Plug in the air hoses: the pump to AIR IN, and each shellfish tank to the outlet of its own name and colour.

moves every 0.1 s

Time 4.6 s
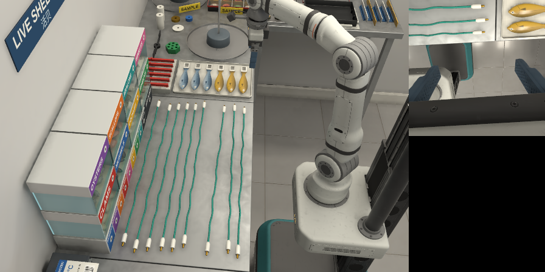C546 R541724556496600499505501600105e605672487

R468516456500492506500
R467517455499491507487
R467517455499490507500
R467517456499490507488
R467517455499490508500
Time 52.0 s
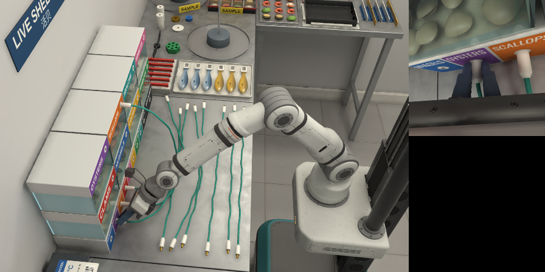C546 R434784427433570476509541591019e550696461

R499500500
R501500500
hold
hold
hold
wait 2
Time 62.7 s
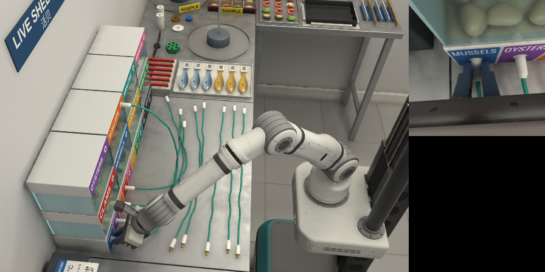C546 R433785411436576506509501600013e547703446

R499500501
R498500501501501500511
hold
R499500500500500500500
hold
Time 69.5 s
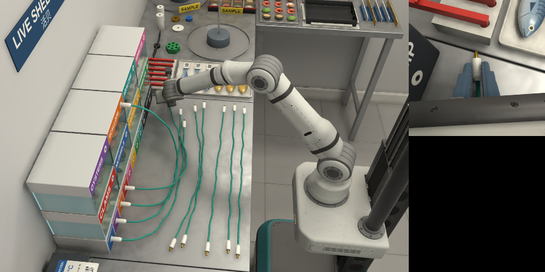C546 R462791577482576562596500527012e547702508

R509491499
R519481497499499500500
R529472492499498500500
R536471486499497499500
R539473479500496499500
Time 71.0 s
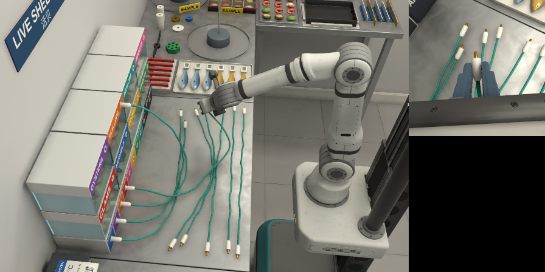C546 R503759528468577555587501549012e601672481

R510483448499493500500
R507484448499493500500
R504484448500492499500
R501485447500491500500
R498485446499490500500
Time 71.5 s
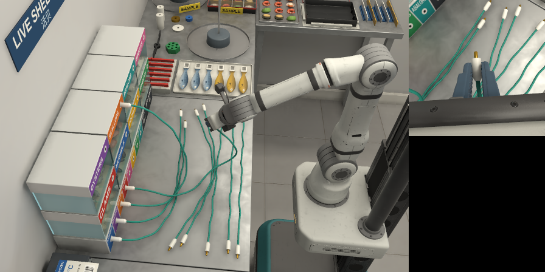C546 R506751500460577549579501562012e614671478

R495486446499490500500
R491487445500489500500
R487488445500488500500
R484489446500487500500
R480491447500486500500
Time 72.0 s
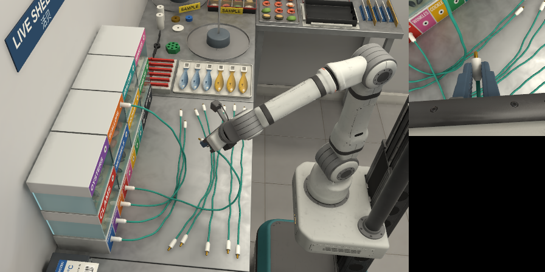C546 R500744472451577540563500577012e613671478

R475492449499485500500
R469495451499484500500
R465497454500484501500
R460500459500483501500
R457501464500483501500
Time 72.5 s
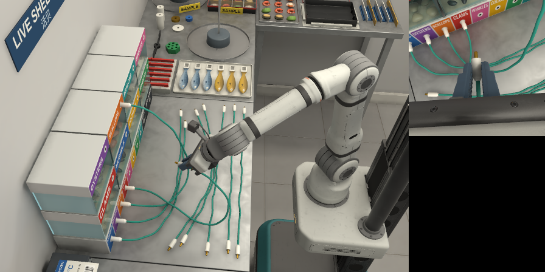C546 R482742448441577524538501592012e600673472

R453504471500484500500
R450507476500484500500
R447508482500485501500
R447509489500488501500
R452509494500491501500
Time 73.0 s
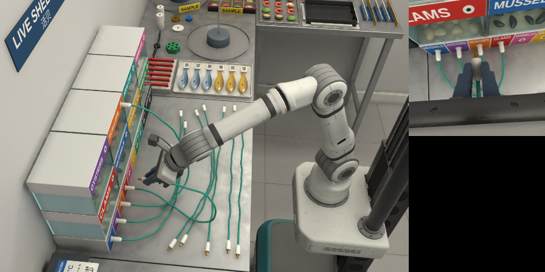C546 R456746438437577509514500599012e579678465

R460507499500494501500
R477503501
R492501501
hold
hold
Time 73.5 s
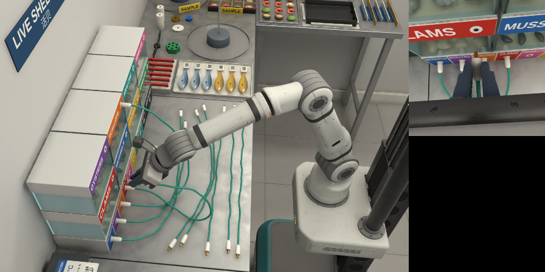C546 R447748438436576506510500600012e570682463

R492497502
R484495504
R483496504
R486498503
R489499502
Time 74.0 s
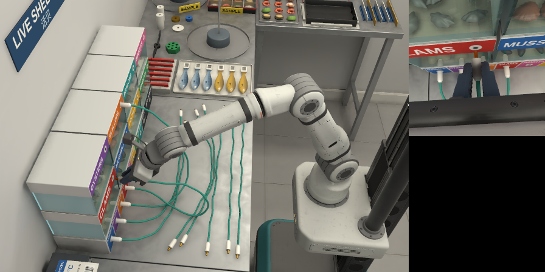C546 R440746439436577506510500600012e565685463

R490500501
R490500501500500501500
R488499501500500502500
R483500502500500503500
R481500502500500504500
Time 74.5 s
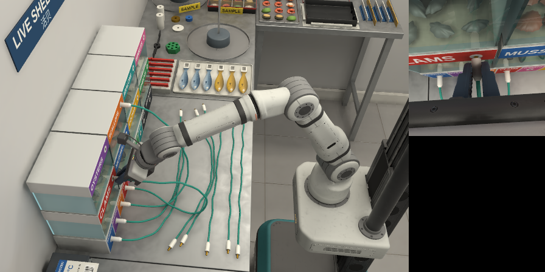C546 R437746439436577506510500600013e561687462

R480500502
R483500502
R483501502500500505500
R485501502
R493500501500500502500
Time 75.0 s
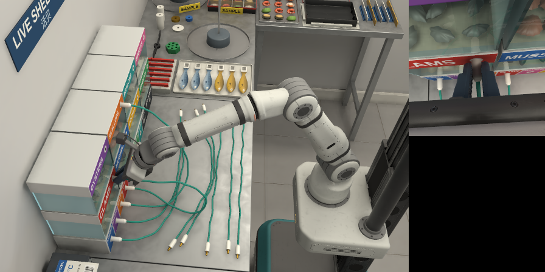C546 R436746439435576506510500599013e560688462

R501500500500500500500
R503500500500500500500
hold
hold
R500500500
R498500500500500499511
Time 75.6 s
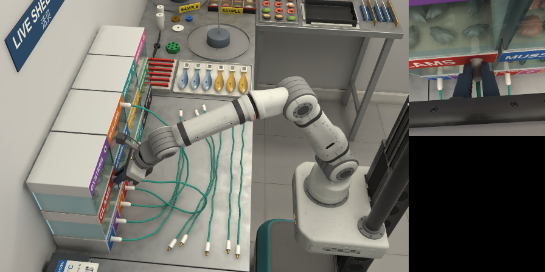C546 R436746439436576506510500599012e561687462

hold
hold
R501500500
hold
hold
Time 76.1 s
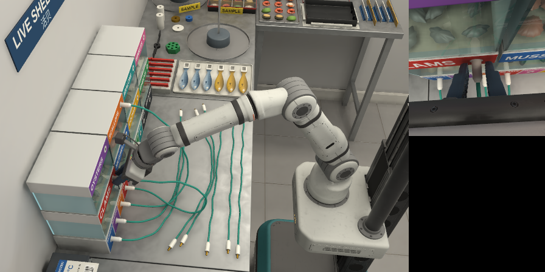C546 R436746439436577506510500599024e561688462

hold
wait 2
R504490499
R510481500
R521475504500502500500
R530475509500505500500
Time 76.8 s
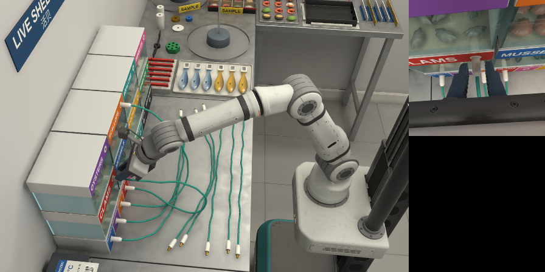C546 R440740440436577507511500599024e565685463

R539476515500508500500
R545477520500510500500
R548479523500511500500
R548481526500512499500
R547484529500513499500
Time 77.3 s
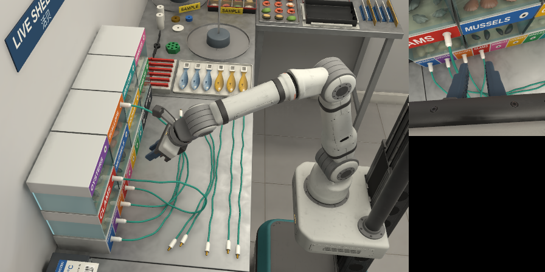C546 R464728451438577518529500596024e587675469

R545487532500514499500
R544491537499516499500
R541495541499517499500
R535501546500518498500
R529507549500519498500
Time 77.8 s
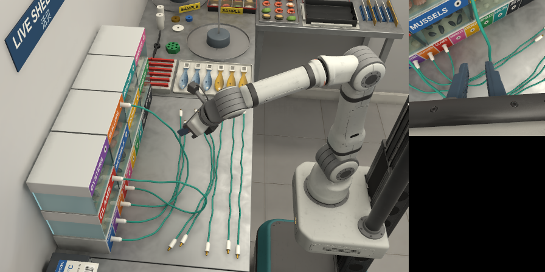C546 R487724471447578534555501583024e606672476

R520515552500519499500
R513520554500519499500
R504525552500519499500
R498529550501518499500
R493531548501517499500
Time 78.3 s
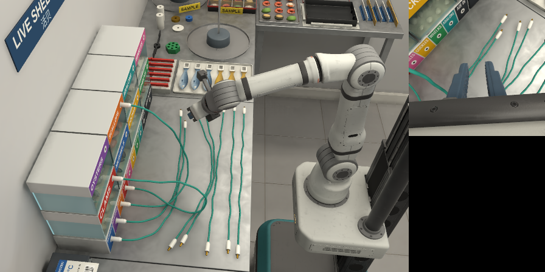C546 R492735498463578550580500560024e605672477

R490532547500516500500
R487534545500515500500
R486535543501515500500
R484535542501514500500
R484535541501514500500
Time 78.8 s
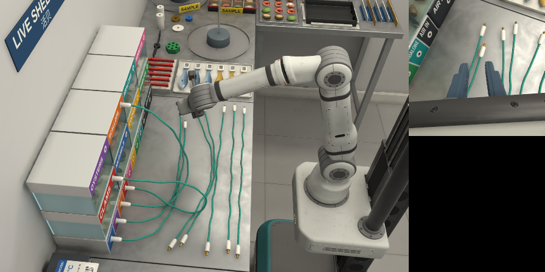C546 R486753522479578558594499535024e585675480

R485535541501514501500
R487536540501514501500
R488537540501514501500
R490538538501513500500
R493535534501509500500
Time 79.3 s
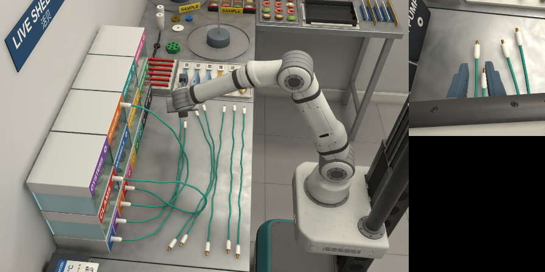C546 R479773544494577563600500509024e563686489

R496530527501506501500
R498517515501503501500
R499506504
R500500499500500500500
hold
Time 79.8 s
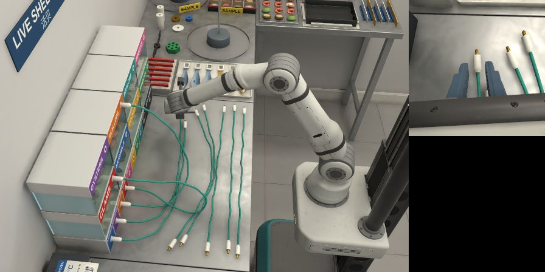C546 R478781551498577564600500503024e556690493

R500500501
R500505505
R500511510500501500500
R500515511
R500517508
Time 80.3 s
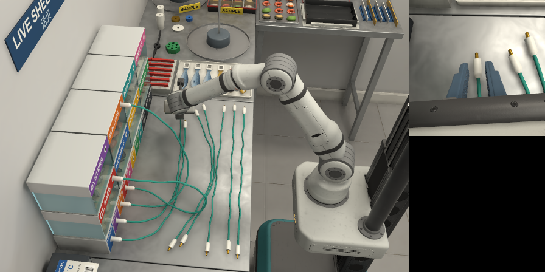C546 R477786555498577564600500502024e554692495

R501515504
R500513502
R500508501
R500504500
hold
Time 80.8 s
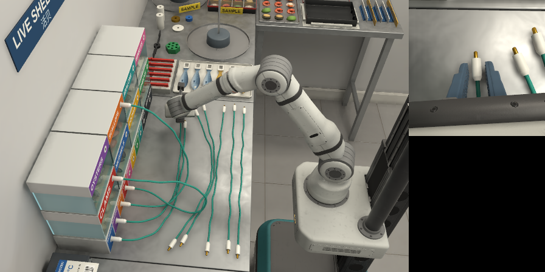C546 R478791556498577564600500502023e552694496

hold
R500500499500500500477
hold
hold
hold
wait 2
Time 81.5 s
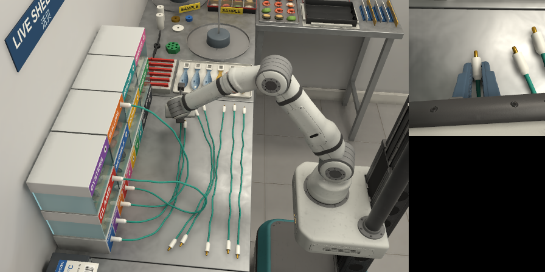C546 R478791556498576564600500502013e552694496

hold
hold
R505489496500499500500
R510477489500497500500
R516466479500494500500
R519463472500492500500
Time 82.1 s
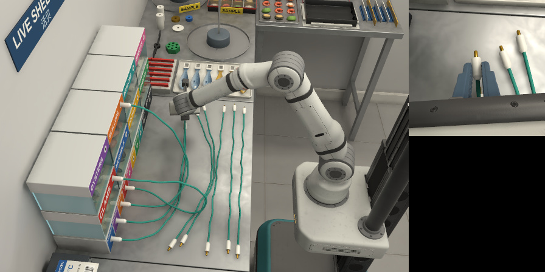C546 R482781549494576564600500509013e559688493

R520462467500491500500
R519462465500490499500
R517464462500489499500
R516465461499489500500
R515466459500489500500
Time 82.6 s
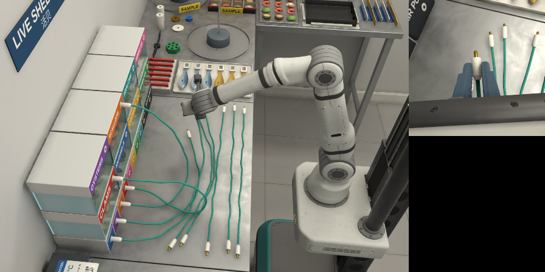C546 R492761529481576562596500529013e583676483

R513467458500488500500
R510468456500488500500
R509469455499487500500
R506470454499487499500
R503470453500486500500
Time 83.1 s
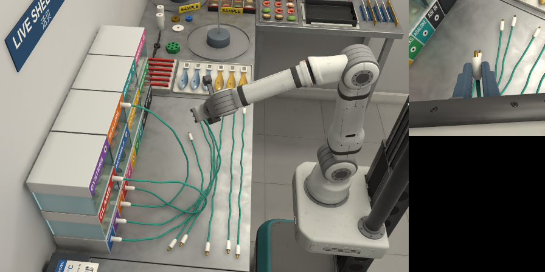C546 R497744505467576556586500551013e603672478

R500472451500486500500
R498473450499485500500
R494473450499484500500
R491474450500484500500
R487476449500484500500
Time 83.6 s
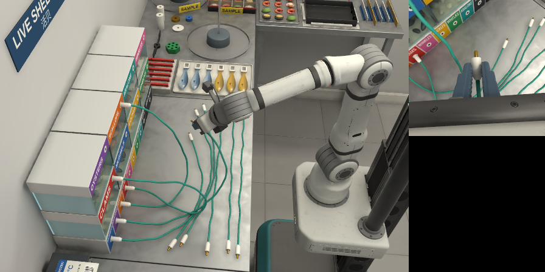C546 R495730478453576544568500573013e610671477

R483478449500483500500
R478479451500482500500
R474480452499482500500
R469482455499482500500
R465484457500481500500
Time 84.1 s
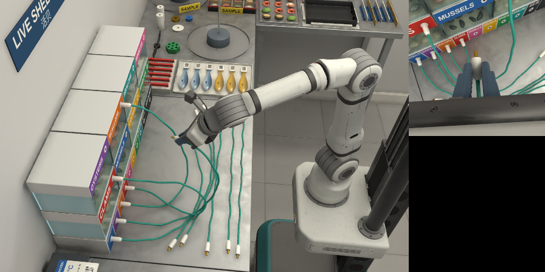C546 R481719452441577526540500591013e602672474

R460487462500481500500
R455489467500483500500
R450492475500485500500
R449495482500487501500
R452499491500491501500
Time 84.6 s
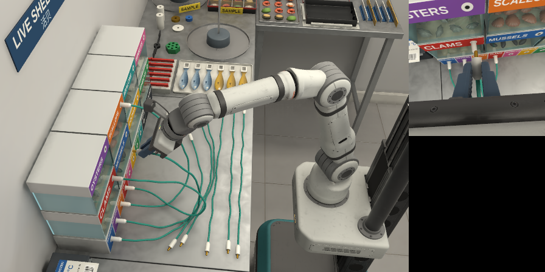C546 R456714438437577508513500599013e581677466

R460502498500495501500
R476502500
R492500501
hold
hold
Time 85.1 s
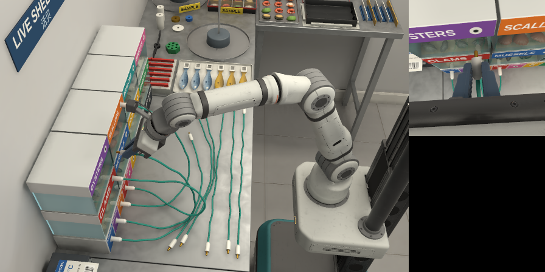C546 R447715438436576507510500599013e571681464

hold
R493497502
R486495503
R483497503
R487498503
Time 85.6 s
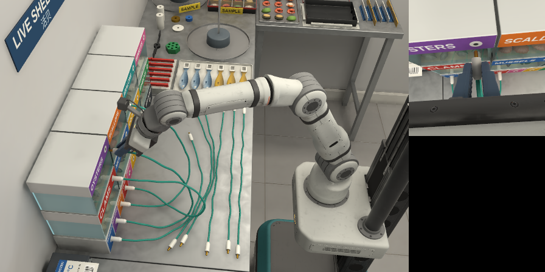C546 R442714439436577507510500599013e567684463

R490498502
R490499501
R489500501
R487500501500500501500
R484501502500500503500
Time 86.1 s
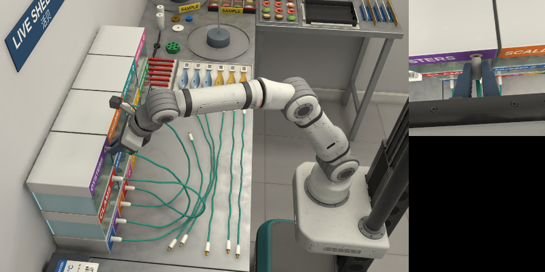C546 R437713439437577507510500599013e561687462

R482501502500500504500
R483501502500499504500
R482501502
R482501502500500505500
R483501502
R492501501500500503500
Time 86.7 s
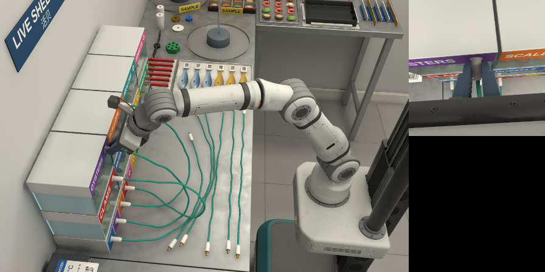C546 R437713439436577506510500600013e559689462

R499501500500500501500
R501501500
hold
hold
R499500500
